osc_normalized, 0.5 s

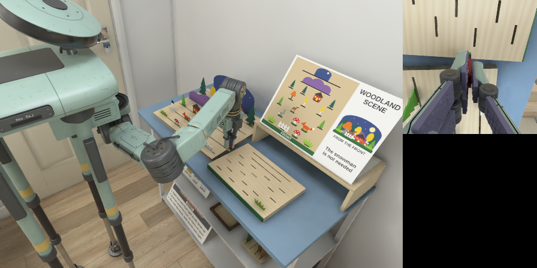R 578 -241 103, 0 1 -100, -100 -6 0, 2. Base. Camera 3 -839 824, 46 62 -63, 81 -59 1

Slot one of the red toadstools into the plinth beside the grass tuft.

[-0.229, -0.641, -0.009, 0.005, 0.003, -0.063, 1.00, 0.000, 0.000, 0.000]
